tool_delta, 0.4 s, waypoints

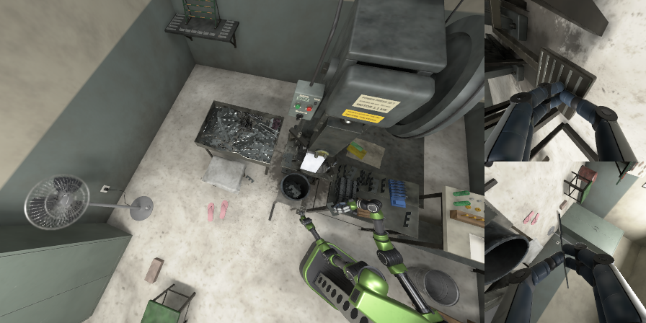R 592 1326 68, -92 32 -24, -11 -78 -62, 0, tips 0 -8 144, 12 4 146, -12 4 145. L 501 1989 52, 3 77 63, -4 63 -77, 0, tips 0 1 141, 12 -10 146, -12 -11 146. Base. Camera 2167, -8 94 33, 100 9 0

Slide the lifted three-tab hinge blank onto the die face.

R500501500501501500500t500521489i500478487m500479488 L496436389517509508522t500519505i500492501m500494500 B500500500
